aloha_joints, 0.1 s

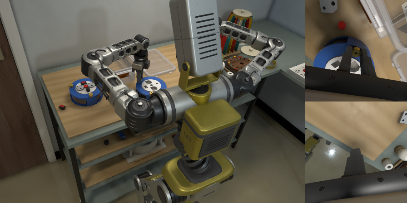R joints 120 70 -104 115 -75 99 -6, 371 -310 983, 0 0 -100, 78 -63 0, 0. L joints 98 17 -96 88 98 -87 117, 454 28 903, 0 0 -100, 72 -69 0, 18. Torso joints 332. Base. Camera -512 498 1705, 65 -38 -66, -44 -89 7
[1.713, 0.304, -1.672, 1.538, 1.710, -1.514, 2.034, 0.17, 2.095, 1.224, -1.808, 2.007, -1.307, 1.731, -0.110, 0.00, 0.332, 0.000, 0.000, 0.000]

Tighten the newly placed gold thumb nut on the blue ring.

[1.709, 0.304, -1.668, 1.536, 1.708, -1.518, 1.527, 0.00, 2.094, 1.223, -1.808, 2.007, -1.307, 1.731, -0.109, 0.00, 0.332, 0.000, 0.000, 0.000]
